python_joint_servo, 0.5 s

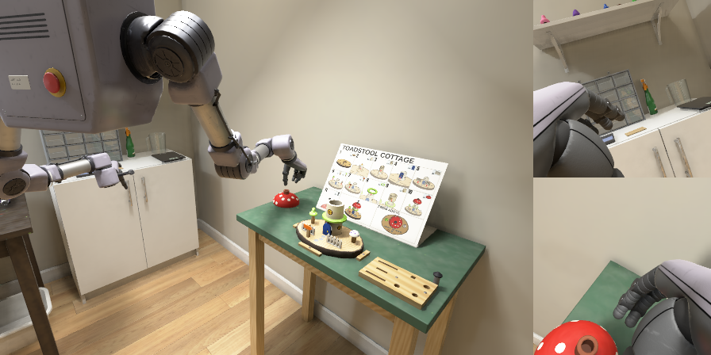R joints 32 1 59 -10 -52 36, 680 -294 111, 13 17 -98, 88 -48 3, 41, tips 15 19 125, 23 75 125, 5 75 125, -11 40 66, -27 38 60. L joints -10 24 100 127 44 -80, 500 453 108, 65 29 -70, -40 -66 -64, 96, tips 15 12 123, 26 -105 124, 5 -106 125, -16 -106 122, -40 -102 103. Torso joints 640. Base. Camera -464 -554 528, 90 29 -33, 31 -95 1
right.servo_j([0.558, 0.011, 1.037, -0.178, -0.914, 0.626])
right.gripper.move(0.041)
right.move_thumb(0.015, 0.019, 0.125)
right.move_index(0.023, 0.075, 0.125)
right.move_middle(0.005, 0.075, 0.125)
right.move_ring(-0.011, 0.040, 0.066)
right.move_little(-0.027, 0.038, 0.060)
left.servo_j([-0.172, 0.414, 1.740, 2.217, 0.773, -1.405])
left.gripper.move(0.096)
left.move_thumb(0.015, 0.012, 0.123)
left.move_index(0.026, -0.105, 0.124)
left.move_middle(0.005, -0.106, 0.125)
left.move_ring(-0.016, -0.106, 0.122)
left.move_little(-0.040, -0.102, 0.103)
torso.move(0.640)
base.move(0.000, 0.000, 0.000)

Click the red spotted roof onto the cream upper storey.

right.servo_j([0.624, -0.019, 0.773, -0.262, -0.723, 0.712])
right.move_index(0.023, 0.075, 0.126)
left.servo_j([-0.173, 0.414, 1.741, 2.217, 0.773, -1.405])
